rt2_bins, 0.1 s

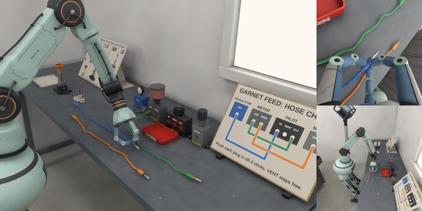R 406 -126 892, 3 -58 -81, -85 -45 29, 12, tips 0 -15 132, 11 6 131, -12 8 132. Base. Camera -89 -1036 1533, 51 75 -42, 83 -56 0

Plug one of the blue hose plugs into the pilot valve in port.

0 130 129 136 119 127 135 255 128 128 128 128 128 128 128 128 128 128 128 128
